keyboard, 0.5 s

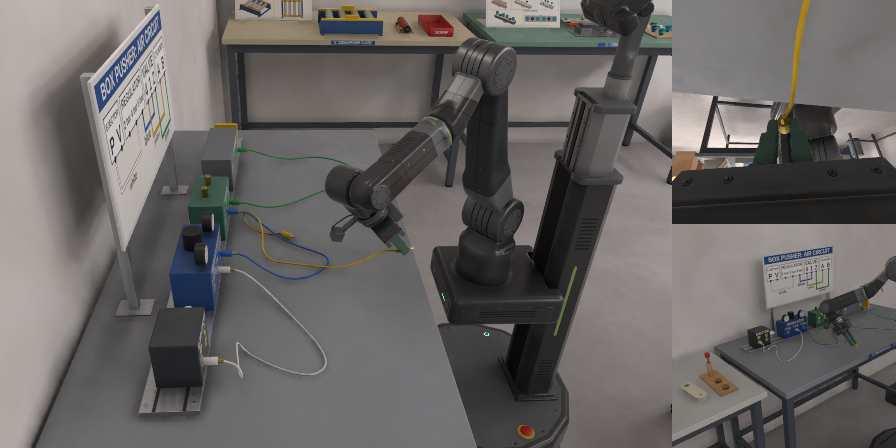R 166 720 1061, 57 79 23, -38 0 93, 13. Base. Camera 791, 1 53 85, 100 -3 0

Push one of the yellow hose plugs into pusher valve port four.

> a28 r33 w11 k1 e21 j4 x13
